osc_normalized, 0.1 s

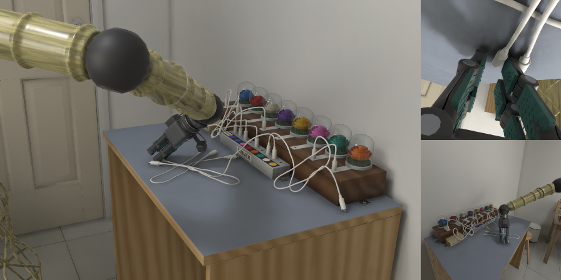R 632 -35 31, -51 49 -70, -70 -72 1, 22. Base. Camera 460 -1414 591, 22 91 -35, 97 -23 1

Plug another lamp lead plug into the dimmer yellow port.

[0.010, -0.002, 0.000, 0.000, 0.000, 0.000, 0.61, 0.000, 0.000, 0.000]
